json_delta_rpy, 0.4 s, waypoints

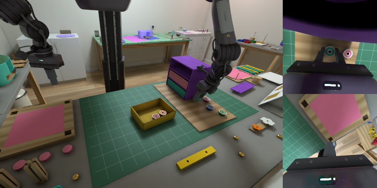R 358 -195 162, 0 0 -100, -10 -100 0, 0. L 301 524 47, -25 -11 -96, -40 92 0, 35. Base. Camera 878 157 455, -83 6 -56, 4 100 5

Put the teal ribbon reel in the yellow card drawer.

{"right": {"position": {"x": -0.4, "y": -0.4, "z": 0.0}, "rotation": {"roll": 0.1, "pitch": -0.1, "yaw": 0.0}}, "left": {"position": {"x": 74.0, "y": -112.1, "z": 40.5}, "rotation": {"roll": 1.3, "pitch": -2.6, "yaw": 19.4}, "grip": 0.27}, "base": {"forward": 0.0, "left": -0.1, "turn_left": 0.0}}
